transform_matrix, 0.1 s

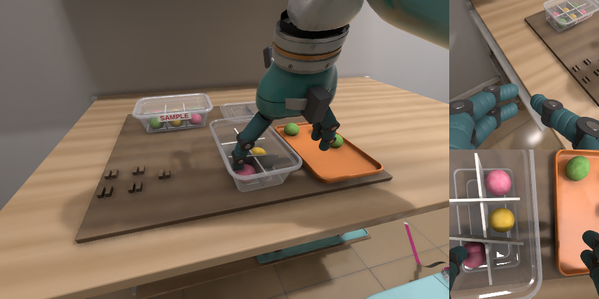R 402 -168 57, 25 -16 -96, -1 -99 16, 125, tips 0 -71 145, 12 70 147, -12 71 147. L 433 301 171, 54 -37 -75, -57 -82 -1, 12, tips 0 15 146, 12 -14 147, -12 -14 147. Base. Head -14 36. Camera 192 -22 232, 78 -20 -59, -25 -97 0
right matrix: 0.969 -0.006 0.247 0.402 0.035 -0.987 -0.159 -0.168 0.244 0.163 -0.956 0.057; gripper: 0.125; thumb: 0.000 -0.071 0.145; index: 0.012 0.070 0.147; middle: -0.012 0.071 0.147
left matrix: 0.616 -0.569 0.545 0.433 -0.435 -0.822 -0.368 0.301 0.657 -0.010 -0.754 0.171; gripper: 0.012; thumb: 0.000 0.015 0.146; index: 0.012 -0.014 0.147; middle: -0.012 -0.014 0.147
base: 0.000 0.000 0.000
head: -0.249 0.630

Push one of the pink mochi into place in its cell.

right matrix: 0.969 -0.005 0.247 0.399 0.035 -0.987 -0.158 -0.169 0.245 0.162 -0.956 0.057; index: 0.012 0.071 0.146; middle: -0.012 0.070 0.147
left matrix: 0.616 -0.569 0.545 0.433 -0.435 -0.822 -0.368 0.302 0.657 -0.010 -0.754 0.171; middle: -0.012 -0.013 0.147
head: -0.250 0.627
